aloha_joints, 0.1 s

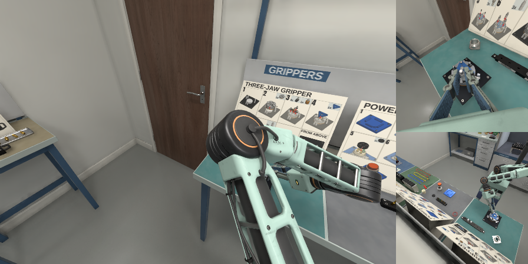R joints -56 57 -83 129 -73 -98 -133, 501 139 109, 40 67 -63, 87 -50 2, 14. Torso joints 334. Base. Camera -5 179 606, 70 41 -59, 51 -86 0
[-0.979, 1.000, -1.447, 2.254, -1.271, -1.709, -2.316, 0.10, 0.334, 0.000, 0.000, 0.000]

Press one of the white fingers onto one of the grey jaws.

[-0.981, 1.001, -1.446, 2.255, -1.270, -1.707, -2.317, 0.00, 0.334, 0.000, 0.000, 0.000]
